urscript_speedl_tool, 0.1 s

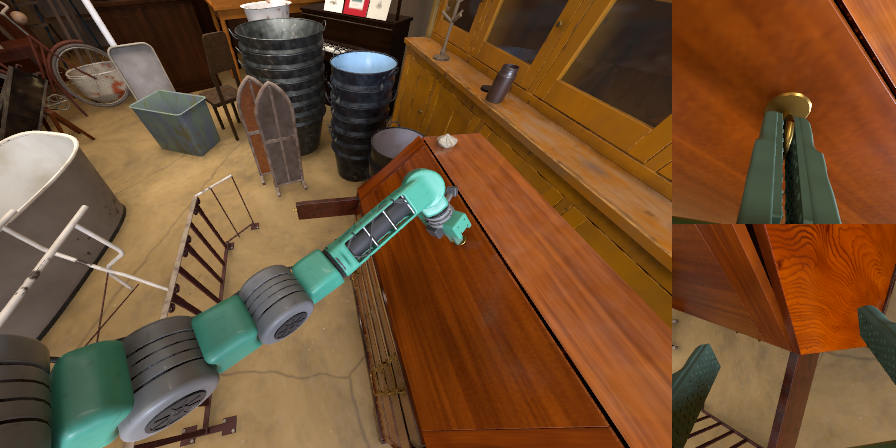R 298 519 -256, 25 73 63, 54 43 -72, 104. L 343 527 350, 63 77 -7, 46 -45 -77, 5. Base. Head 49 52. Camera 1575, 0 79 62, 100 0 0

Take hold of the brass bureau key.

speedl(in_tool([0.000, 0.000, 0.000, 0.00, 0.00, 0.00]), a=5) # right
rq_move(0) # right
speedl(in_tool([-0.040, -0.009, -0.099, -0.13, 0.33, 0.33]), a=5) # left
rq_move(254) # left
set_base([0.000, 0.000, 0.00])
set_head([0.00, 0.00])
